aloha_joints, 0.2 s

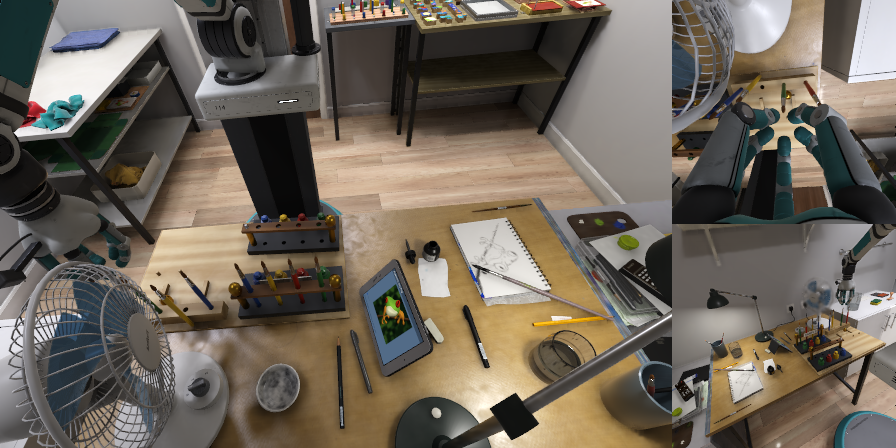R joints 17 36 86 0 58 133, 635 -178 234, -1 0 -100, -87 -49 1, 27, tips 0 -22 147, 20 -7 147, 13 17 147, -12 17 147, -20 -7 147. Torso joints 698. Base. Camera 964 244 668, -65 -2 -76, 6 100 -7
[0.300, 0.629, 1.501, 0.000, 1.019, 2.324, 0.17, 0.000, -0.022, 0.147, 0.020, -0.007, 0.147, 0.013, 0.017, 0.147, -0.012, 0.017, 0.147, -0.020, -0.007, 0.147, 0.698, 0.000, 0.000, 0.000]

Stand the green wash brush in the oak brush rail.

[0.300, 0.640, 1.508, -0.001, 0.997, 2.324, 0.17, 0.000, -0.022, 0.147, 0.020, -0.006, 0.146, 0.012, 0.017, 0.147, -0.012, 0.017, 0.146, -0.020, -0.007, 0.147, 0.699, 0.000, 0.000, 0.000]
